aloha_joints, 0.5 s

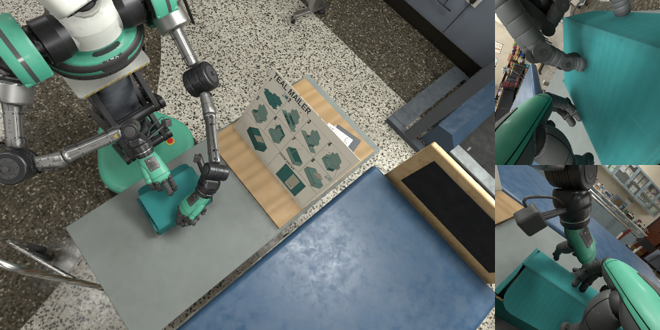R joints 55 40 -67 124 12 -89 75, 486 -82 121, 20 -2 -98, 98 -9 20, 53, tips 15 9 124, 24 77 125, 6 77 125, -9 40 66, -22 39 59. L joints 64 0 -47 48 67 -64 -80, 618 -74 58, 32 -6 -94, 17 98 0, 49, tips 15 -15 124, 23 -79 125, 6 -79 125, -10 -40 66, -21 -39 60. Torso joints 240. Base. Camera 837 -186 1141, -21 32 -92, 64 76 12
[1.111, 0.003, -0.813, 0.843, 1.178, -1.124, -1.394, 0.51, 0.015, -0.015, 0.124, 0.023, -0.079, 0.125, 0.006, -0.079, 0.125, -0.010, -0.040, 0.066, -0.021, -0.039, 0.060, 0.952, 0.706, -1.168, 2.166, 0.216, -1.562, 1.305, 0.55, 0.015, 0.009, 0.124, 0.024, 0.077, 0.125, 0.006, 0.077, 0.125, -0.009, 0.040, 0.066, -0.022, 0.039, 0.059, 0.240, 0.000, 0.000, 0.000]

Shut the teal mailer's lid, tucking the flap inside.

[1.112, 0.002, -0.813, 0.842, 1.179, -1.126, -1.398, 0.51, 0.015, -0.015, 0.124, 0.024, -0.079, 0.125, 0.007, -0.079, 0.125, -0.010, -0.040, 0.065, -0.021, -0.039, 0.060, 0.888, 0.732, -1.287, 2.170, -0.145, -1.473, 1.427, 0.34, 0.016, 0.019, 0.124, 0.024, 0.076, 0.125, 0.006, 0.077, 0.124, -0.009, 0.040, 0.063, -0.021, 0.040, 0.057, 0.240, 0.000, 0.000, 0.000]
